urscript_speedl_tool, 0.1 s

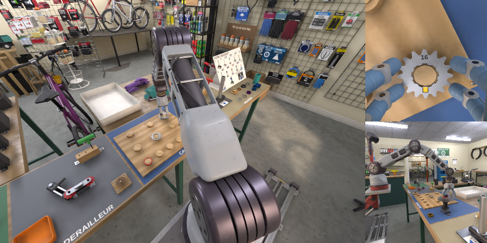R -127 602 748, 0 100 -1, -24 1 97, 56, tips 18 -36 147, 18 36 147, -18 36 146, -18 -36 147. Base. Camera 631, 0 67 75, 100 0 0

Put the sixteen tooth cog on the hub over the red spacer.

speedl(in_tool([0.000, 0.000, 0.000, 0.00, 0.00, 0.00]), a=5)
rq_move(164)
set_thumb([0.000, 0.032, 0.000])
set_index([0.000, -0.036, 0.000])
set_middle([0.000, -0.031, 0.000])
set_ring([0.000, 0.000, 0.000])
set_base([0.000, 0.000, 0.00])
